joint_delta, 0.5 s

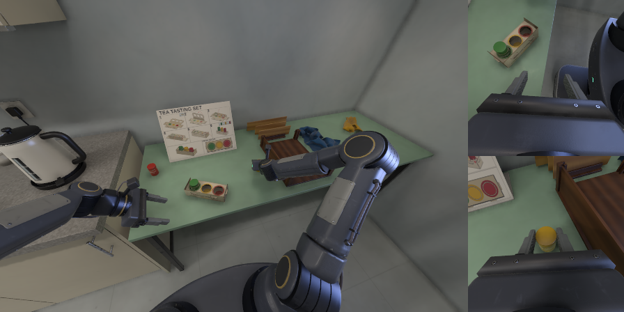R joints 37 37 31 113 37 -36 118, 583 -331 65, 78 -20 -59, -25 -97 0, 42. L joints 8 10 1 118 27 54 71, 377 133 158, 6 -67 -74, -100 -9 0, 75. Torso joints 432. Camera 52 -24 671, 70 -21 -69, -29 -96 0

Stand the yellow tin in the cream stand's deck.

R469440497512572537458492
